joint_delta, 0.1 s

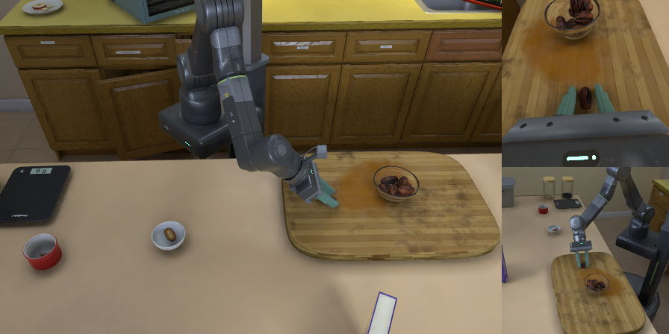R joints -68 50 85 -117 -49 -117, 125 635 49, -54 47 -70, 65 76 0, 34. Torso joints 444. Camera 786 1039 836, -50 -54 -67, -73 69 0

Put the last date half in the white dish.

R500499498493500507501
